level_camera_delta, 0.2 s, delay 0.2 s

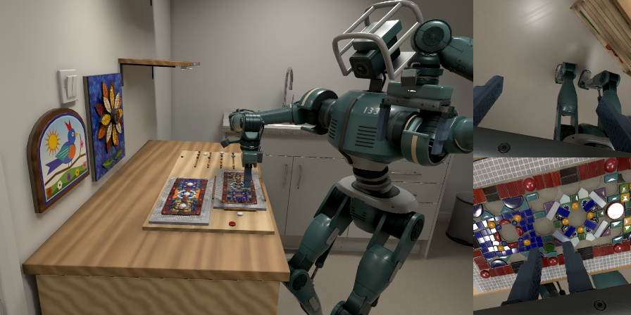R 57 395 1005, 0 100 0, -2 0 100, 26. L 373 142 646, 0 100 0, -55 0 84, 110. Base. Camera 449, 2 29 96, 100 -5 0

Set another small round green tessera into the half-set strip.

R452486566 L500500500 B500500500
